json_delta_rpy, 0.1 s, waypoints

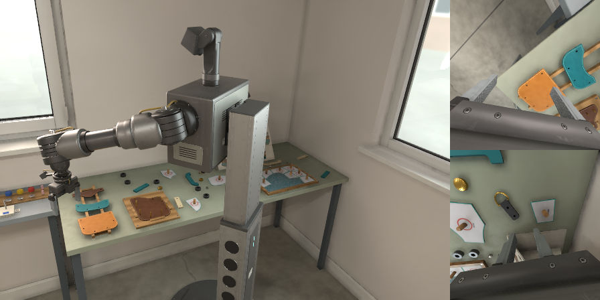R 322 -572 88, -8 -13 -99, 86 -51 0, 36. L 578 258 132, 0 0 -100, 0 -100 0, 110. Base. Camera -482 1143 970, 34 -85 -41, -92 -39 5

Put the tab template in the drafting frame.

{"right": {"position": {"x": 36.5, "y": -17.5, "z": -12.3}, "rotation": {"roll": -0.9, "pitch": 0.3, "yaw": 2.5}}, "left": {"position": {"x": -0.8, "y": 0.0, "z": 0.2}}, "base": {"forward": 0.0, "left": -0.1, "turn_left": 0.0}}
